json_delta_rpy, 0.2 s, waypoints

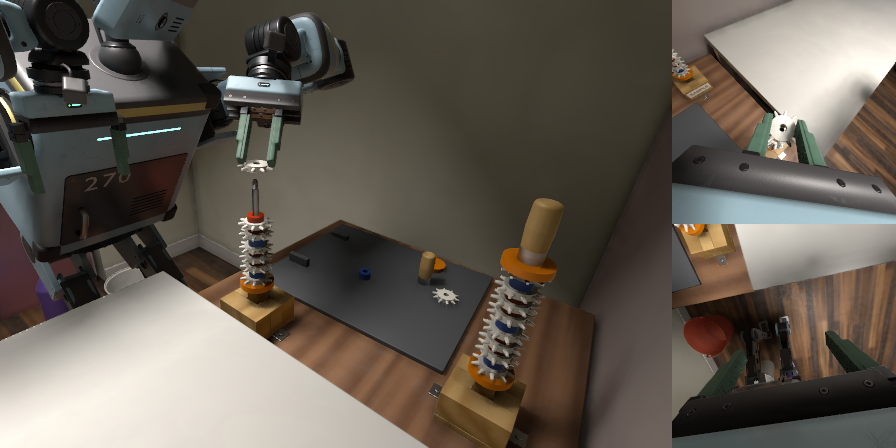R 291 -164 1007, 0 0 -100, 0 -100 0, 110. L 524 -27 1061, 39 -59 -71, -83 -55 1, 32. Base. Camera 903 -399 1208, -48 76 -43, 83 56 7

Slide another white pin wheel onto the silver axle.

{"right": {"position": {"x": 0.2, "y": 0.6, "z": 0.5}}, "left": {"position": {"x": 1.1, "y": -1.7, "z": -8.0}, "rotation": {"roll": -0.1, "pitch": -0.1, "yaw": 0.0}, "grip": 0.01}, "base": {"forward": 0.0, "left": 0.5, "turn_left": 0.0}}
